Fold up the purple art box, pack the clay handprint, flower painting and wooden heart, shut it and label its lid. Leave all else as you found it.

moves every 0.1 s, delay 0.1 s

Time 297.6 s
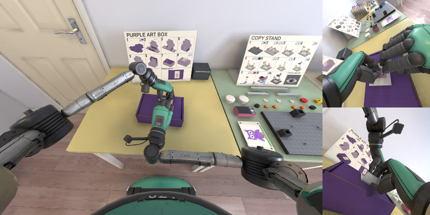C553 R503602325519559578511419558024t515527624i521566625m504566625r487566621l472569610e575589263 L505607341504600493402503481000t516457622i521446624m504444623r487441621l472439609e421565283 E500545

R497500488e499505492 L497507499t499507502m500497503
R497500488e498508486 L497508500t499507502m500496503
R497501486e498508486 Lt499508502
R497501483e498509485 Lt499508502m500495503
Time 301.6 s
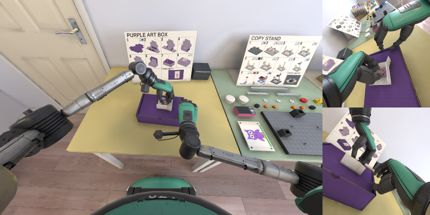C552 R526604325508579561510438578022t515530623i521566625m504566625r487566621l472569610e601581250 L505607342504600493402503481011t515467624i521442625m504441625r487441621l472439609e422565284 E500545

Rt500496501 Lt499502501
Rt500495502
Lt499501501
Rt500494502 Lt499500501
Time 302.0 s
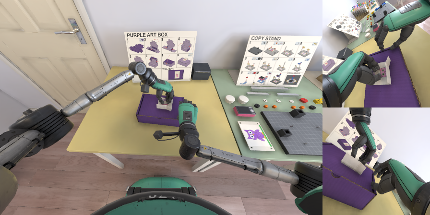C552 R526605325508579561510438578021t515530623i521566625m504566625r487566621l472569610e601582250 L505606342504600493402503481011t515468624i521442625m504441625r487441621l472439609e422565284 E500545

R501504502t501493502 L500507500
R501505502 L500506500
R501505502499500500500t501492501 L500504500t499500500
Rt501491501 Lt500499500m499491504
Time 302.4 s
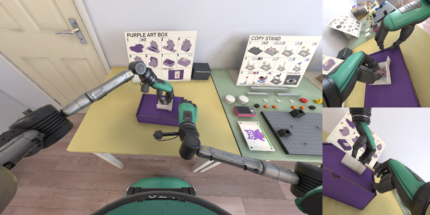C552 R526604325508579561510438578020t515531624i521566625m504566625r487566621l472569610e602581250 L504606342504600493402503480011t514467625i521442625m504440626r487441621l472439609e421565284 E500545

Rt501490501 L500503500
Rt501489502 Lt501498499
hold
Rt501489502
Rt501488502 Lm500492503
L501504498m500493503
Rt501487502 L500503490
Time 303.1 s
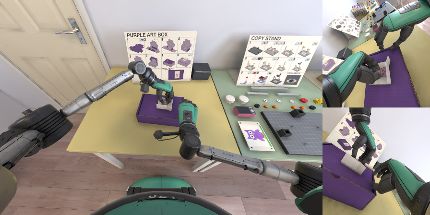C552 R526604325508579561510439578021t515530624i521566625m504566625r487566621l472569610e602581250 L504606341504600493402503480009t515465624i521442625m504440626r487441621l472439609e421565284 E500545

L499503483498501501500
R501504501t502486502 L498503481m500496502
L498504482m501498501
Rt501486502 L498504483m501500500
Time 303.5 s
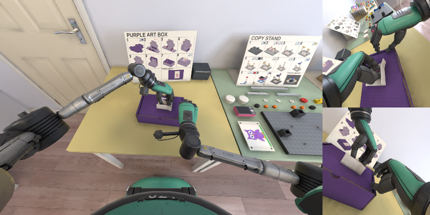C552 R526604325508579561510439578022t515529624i521566625m504566625r487566621l472569610e602581250 L504606335504600492402502481011t515465624i521442625m503436628r487441621l472439609e417566281 E500545

Rt501486502 L497503483m501501500
R500505501 L497503483m500501500
Rt501486502 L498502484m500501500
R500504502 L498502484t503501501m500501500
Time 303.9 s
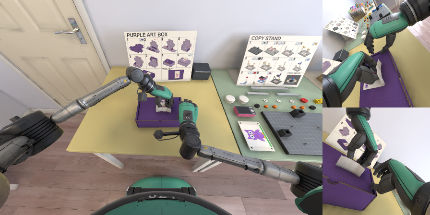C552 R526604325508579561510439578024t516527624i521566625m504566625r487566621l472569610e602581250 L503606329503600492402502481010t514465624i521441625m504439627r487441621l472439609e414567278 E500545

Rt500487502 L499503486m500501500
L499503491i500501501m500501500
R501505501 L499502497t500499500
R501504501 Lm500501499
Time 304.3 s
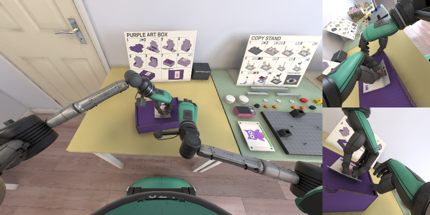C552 R526604325508579561510439578025t516526625i521566625m504566625r487566621l472569610e601581250 L503606324503600492402502481009t516465625i521441626m504441626r487441621l472439609e412568277 E500545

Rt500489501
Li500500499
Rt499490501 L500503501t499500500
L500504501m499500500
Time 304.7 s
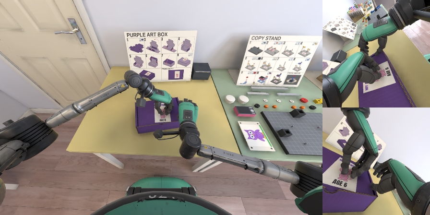C553 R526603325508579561510439578026t516526625i521566625m504566625r487566621l472569610e601581250 L503607324503600491402502481008t516465625i521442625m504442625r487441621l472439609e412568277 E500545

R501504501 L499505501
L499506501
Rt498491500
hold
L500506501t499501499m500500501
Rt498492501
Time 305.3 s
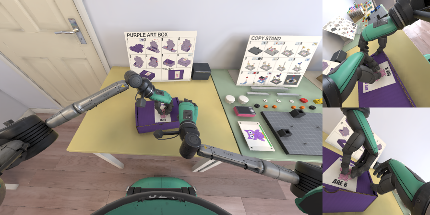C552 R526604326508579561510439578026t516526624i521566625m504566625r487566621l472569610e602581250 L503607324503600491402502481007t516464624i521442625m504442625r487441621l472439609e412568277 E500545

Lm500499501
Rt498493501
R500504501t497493501 Lt498499500
L499506503499498501500m501497502
R501504501 L499506504499497501500
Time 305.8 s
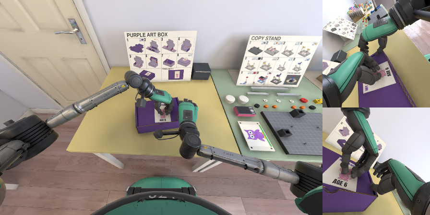C552 R526604325508579561510439578025t515526624i521566625m504566625r487566621l472569610e601581250 L503607324503600492402502481008t516465624i521442625m504443624r487441621l472439609e412568277 E500545

Rt498493501 L499506505499496500500m500497503
L499506506499496500500t498499501m500496503
R501505501 L499506507500496500500
Rt498493501 L499506507500496501500m499494503
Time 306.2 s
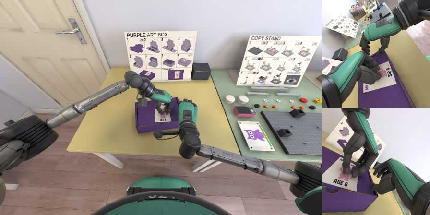C552 R526604326508579561510438578025t515527624i521566625m504566625r487566621l472569610e601581250 L503607326504600491403502476006t516464624i521442625m505444624r487441621l472439609e412568277 E500545

L500507507499496501500
L500507506499497500500t496501500m499494503
hold
Rt497492502 L499507503500499500500m499493503
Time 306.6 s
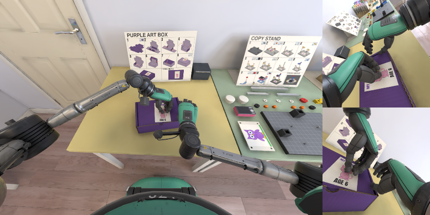C552 R526604326508579561510438578024t515528624i521566625m504566625r487566621l472569610e601582250 L503607327504600491404502472006t516464625i521442625m504444625r487441621l472439609e412568277 E500545

R501505502 Lt496502499
Lm499492503
R502505502 L499506503t496502500
L499504503m499492504
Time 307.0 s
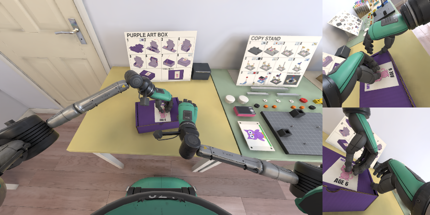C552 R525604325507579561510438578023t515529625i521566625m504566625r487566621l472569610e601582250 L503607328504600492404502471007t514464624i521442625m504443624r487441621l472439609e412568277 E500545

Lt498502501
Lm500492504
L500503502t500502500m500492504
Rt498491501 Lt501502500
Rt498490501
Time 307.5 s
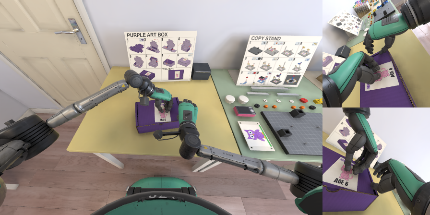C552 R526604325507579561510439578023t515528625i521566625m504566625r487566621l472569610e601582250 L503607328504600492404502471009t513466624i521442625m504442625r487441621l472439609e412568277 E500545

Lt502499500m499492504
Lm499491504
L501504505
L505503515
Rt497490501 L503503520
L492503513
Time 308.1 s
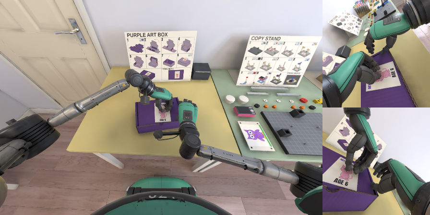C552 R526604325507579561510439578023t515528624i521566625m504566625r487566621l472569610e602582250 L504606331504600492404502471008t514465624i521442625m504442625r487441621l472439609e415567279 E500545

Rt497489501 L480504505
L473504501
L476505496m500500501
L486505486m500506499
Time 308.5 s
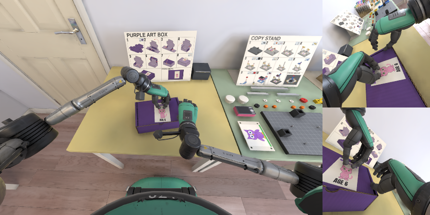C552 R525604325507579561510439578024t516528624i521566625m504566625r487566621l472569610e601582250 L497605332505600492404503471015t514465624i521442625m504427630r487441621l472439609e409567276 E500545

L494505476
R501504501 L498504471m501515496
Rt497490501 L500503471m501511496
L502502472m501508497
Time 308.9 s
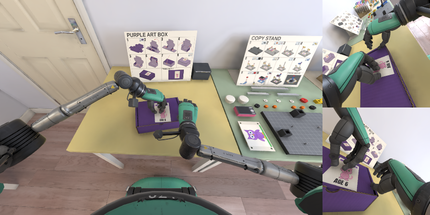C553 R526604325507579561510439578024t515528624i521566625m504566625r487566621l472569610e601581250 L495606323504600492404502471010t514465624i521442625m504439627r487441621l472439609e404567271 E500545

L506500476m500505498
L515500487m500499500
L522502497
L526502502m500497501
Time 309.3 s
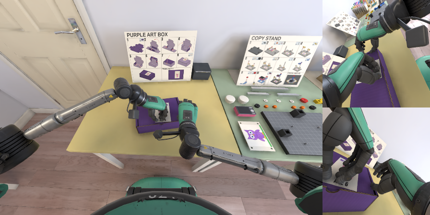C552 R526604325508579561510439578024t515527624i521566625m504566625r487566621l472569610e601582250 L498607315504600492404501471007t514465624i521442625m504445624r487441621l472439609e403568269 E500545

L522502502
L512501501
Lm500498501
Lm500497501
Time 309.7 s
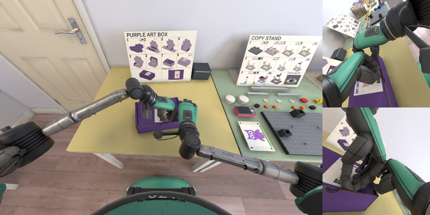C552 R525604325507579561510439578024t515527624i521566625m504566625r487566621l472569610e601582250 L506607315504600491404501471007t515465624i521442625m504444624r487441621l472439609e410570273 E500545

hold
R504497502t498485500i500505500m500505500r500506500l500505500 L498493501t500505500i500495500m499491501r500495500l500495500
R509478504t498478500i500511500m500511500r500511500l500510500 L492475501t500510500i500489500m499485501r500491500l500491500
R516467505499498500500t499475499i500512500m500512500r500511500l500512499 L481464503t500515500i500485500m500485500r500489500l500487500
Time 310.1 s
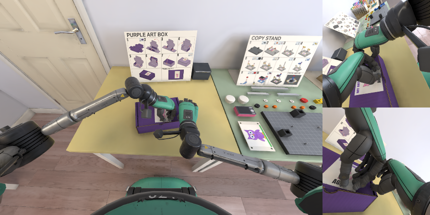C553 R527600326508579560510439579040t514516625i521571625m504571625r487571622l472574610e602580250 L505603315504600492404501471017t514469624i521438625m504435625r487437621l472435609e408568273 E500545

R522475503497492499500t500491499m500509500r500508500 L465474505501499499500t501517500i500483500m500486500r500486500l499484500
R526490500495488498500t502504500r500504500e540458489 L453489508502498498500m500490500r500489500l500488500
R527496499494486499500t502510500l500501500 L448496509503498498500m500494500r500491500
R527496499494486499500 L447496510503498498500t500503500r500495500
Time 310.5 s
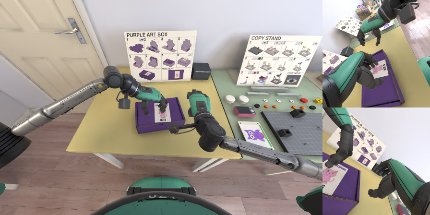C553 R537594326500583556497444583054t515510624i521579625m504579625r487579622l472582609e617565246 L487595318507600495405505469049t515485624i521421625m504421625r487423621l472419609e396563266 E500545

R527497499494486499500 L447496510502497498500l500499500
R527497500494486499500 L448496510502497498500
R527497500493486499500 L448496510503498499500
R527497500493486499500 L448496510503498499500
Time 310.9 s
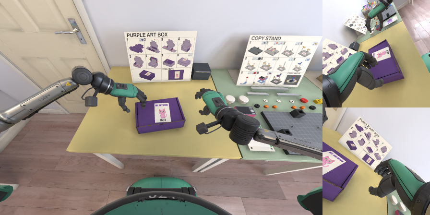C553 R548593326491588547479452585051t515514624i521579625m504579625r487580622l472582609e628543237 L465593322509600499406509466050t515486624i521421625m504420625r487420621l472418609e384555254 E500545

R527498499493486499500 L448496510503498498500
R527497499494486499500 L448496510502498498500
R527498499493486499500 L447496510502497498500
R523497500495488499500 L455497508502497499500
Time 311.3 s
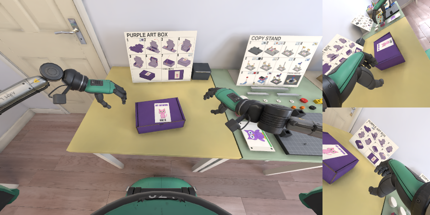C553 R559592325485592536461461583051t515514624i521579625m504579625r487580622l472582609e630527229 L443591326513599504408513463051t515486624i521421625m504420625r487420621l472418609e378547244 E500545

R512497501498493500500 L476498505
hold
R500500500 L500500500
hold
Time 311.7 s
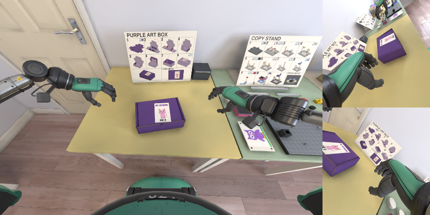C553 R562591325483593533456463581051t515514624i521579625m504579625r487580622l472582609e630524228 L437591328513599505408514462051t515486624i521421625m504420625r487420621l472418609e377545242 E500545

hold
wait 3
R500500499
hold
hold
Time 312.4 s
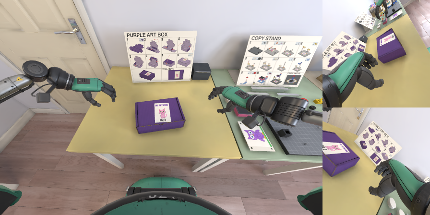C553 R562591325483593533456463582051t515514624i521579625m504579625r487580622l472582609e630524228 L437591327513599505408513462051t515486624i521421625m504420625r487420621l472418609e377545242 E500545

hold
hold
hold
hold
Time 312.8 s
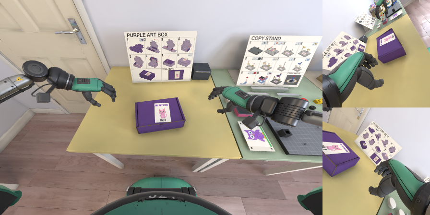C553 R562591325483593533456463581051t515514624i521579625m504579625r487580622l472582609e630524228 L437591327513599505408513462051t515486624i521421625m504420625r487420621l472418609e377545242 E500545

hold
hold
hold
hold
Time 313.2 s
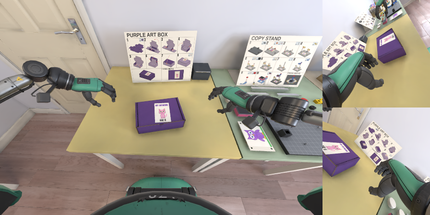C553 R562591325483593533456463581051t515514624i521579625m504579625r487580622l472582609e630524228 L437591327513599505408513462051t515486624i521421625m504420625r487420621l472418609e377545242 E500545

done
